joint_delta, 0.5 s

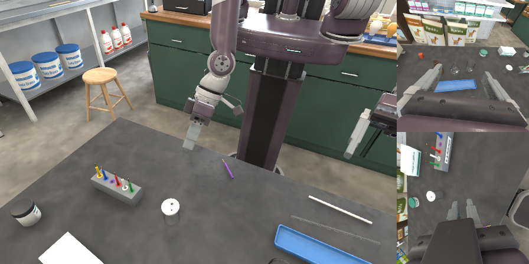R joints -18 34 44 79 82 -17 1, 536 -99 108, 48 -15 -87, -83 -41 -38, 20. L joints 25 10 60 84 -51 -41 -159, 560 294 249, 85 -17 -49, -22 -98 -4, 94. Torso joints 835. Camera 941 133 542, -68 -34 -65, -46 89 1

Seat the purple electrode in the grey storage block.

R467487520497609550636503
